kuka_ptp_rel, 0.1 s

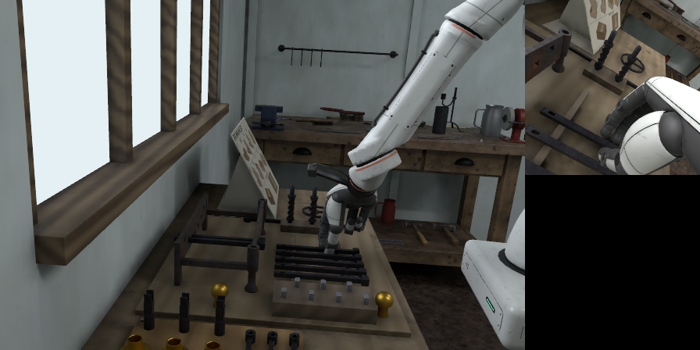R joints 7 12 140 -85 41 135, 468 -167 38, 14 2 -99, 10 -99 0, 15, tips 21 48 176, 33 84 178, 9 84 178, -14 57 93, -30 55 85. Torso joints 511. Base. Camera 476 891 481, 15 -96 -26, -98 -16 5

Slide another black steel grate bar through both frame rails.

GRIP(11.7)
SET_thumb({thumb_x -0.2, thumb_y 2.7, thumb_z 0.0})
SET_index({index_x 0.0, index_y -2.1, index_z 0.0})
SET_middle({middle_x 0.0, middle_y -1.5, middle_z -0.2})
